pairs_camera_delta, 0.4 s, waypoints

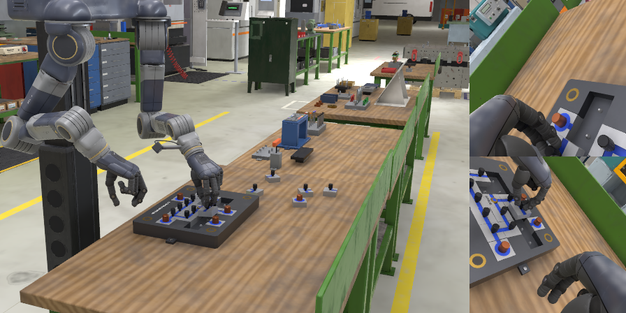R -281 113 1446, -2 96 28, 99 -3 15, 29, tips 15 25 124, 24 69 126, 6 69 125, -10 40 66, -21 39 59. L -81 129 1608, 11 97 21, -59 -10 80, 5, tips 15 -37 125, 24 -57 125, 6 -57 126, -10 -43 56, -22 -42 51. Base. Camera 640, 2 -96 -27

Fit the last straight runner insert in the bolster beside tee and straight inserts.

R: position x=+0 y=+0 z=+0 grip=+1 thumb thumb_x=+0 thumb_y=+0 thumb_z=+0 index index_x=+0 index_y=+0 index_z=+0 middle middle_x=+0 middle_y=+0 middle_z=+0 ring ring_x=+0 ring_y=+0 ring_z=+0 little little_x=+0 little_y=+0 little_z=+0 | L: position x=-3 y=+4 z=+3 grip=-5 thumb thumb_x=+1 thumb_y=-12 thumb_z=-5 index index_x=-2 index_y=+5 index_z=-2 middle middle_x=+0 middle_y=+6 middle_z=-3 ring ring_x=+0 ring_y=+1 ring_z=+1 little little_x=+1 little_y=+1 little_z=+1 | base forward=+0 left=+0 turn_left=+0.0
